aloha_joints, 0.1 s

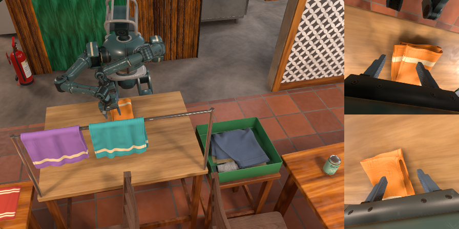R joints 86 39 -80 95 99 -93 -123, 463 -140 857, -11 18 -98, -1 -98 -18, 75. L joints 119 -21 -108 84 115 -80 94, 329 -139 856, 14 20 -97, 2 98 20, 76. Torso joints 256. Base. Camera 1939 -112 2242, -70 17 -69, 22 98 1
[2.072, -0.360, -1.879, 1.465, 2.000, -1.396, 1.644, 0.69, 1.509, 0.688, -1.393, 1.664, 1.734, -1.625, -2.149, 0.68, 0.256, 0.000, 0.000, 0.000]

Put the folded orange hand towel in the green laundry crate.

[2.064, -0.357, -1.892, 1.478, 1.993, -1.394, 1.649, 0.69, 1.493, 0.688, -1.392, 1.673, 1.728, -1.606, -2.144, 0.68, 0.256, 0.000, 0.000, 0.000]
